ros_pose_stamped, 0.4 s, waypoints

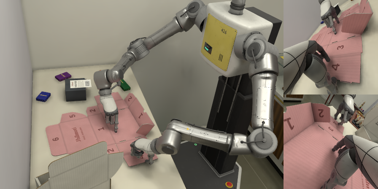R 638 -54 14, 2 1 -100, 4 100 1, 74, tips 9 -12 132, 16 111 134, 7 47 80, -11 44 71. L 605 214 16, 7 -12 -99, -51 85 -14, 32, tips 14 -16 124, 17 -82 124, 7 -47 80, -11 -44 72. Base. Camera 1066 1034 1037, -39 -72 -58, -90 43 7
right_pose: {position: {x: 0.6380, y: -0.0537, z: 0.0142}, orientation: {x: 0.022, y: 1.000, z: 0.005, w: 0.008}}
right_gripper: {position: 0.0744}
right_thumb: {thumb_x: 0.0086, thumb_y: -0.0117, thumb_z: 0.1317}
right_index: {index_x: 0.0164, index_y: 0.1106, index_z: 0.1344}
right_middle: {middle_x: 0.0066, middle_y: 0.0471, middle_z: 0.0804}
right_ring: {ring_x: -0.0108, ring_y: 0.0439, ring_z: 0.0712}
left_pose: {position: {x: 0.6048, y: 0.2145, z: 0.0156}, orientation: {x: -0.266, y: 0.961, z: -0.068, w: 0.019}}
left_gripper: {position: 0.0318}
left_thumb: {thumb_x: 0.0139, thumb_y: -0.0164, thumb_z: 0.1236}
left_index: {index_x: 0.0169, index_y: -0.0816, index_z: 0.1236}
left_middle: {middle_x: 0.0070, middle_y: -0.0471, middle_z: 0.0801}
left_ring: {ring_x: -0.0111, ring_y: -0.0438, ring_z: 0.0716}
base: {forward: 0.0000, left: 0.0000, turn_left: 0.000}

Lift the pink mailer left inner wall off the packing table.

right_pose: {position: {x: 0.6337, y: -0.0553, z: -0.0030}, orientation: {x: 0.018, y: 1.000, z: -0.001, w: 0.001}}
right_gripper: {position: 0.0594}
right_thumb: {thumb_x: 0.0095, thumb_y: -0.0052, thumb_z: 0.1330}
right_index: {index_x: 0.0211, index_y: 0.0982, index_z: 0.1382}
right_middle: {middle_x: 0.0062, middle_y: 0.0467, middle_z: 0.0805}
right_ring: {ring_x: -0.0109, ring_y: 0.0434, ring_z: 0.0718}
left_pose: {position: {x: 0.6052, y: 0.2089, z: 0.0221}, orientation: {x: -0.270, y: 0.960, z: -0.074, w: 0.019}}
left_gripper: {position: 0.0165}
left_thumb: {thumb_x: 0.0160, thumb_y: -0.0296, thumb_z: 0.1203}
left_index: {index_x: 0.0169, index_y: -0.0817, index_z: 0.1236}
left_middle: {middle_x: 0.0070, middle_y: -0.0471, middle_z: 0.0800}
left_ring: {ring_x: -0.0111, ring_y: -0.0441, ring_z: 0.0713}
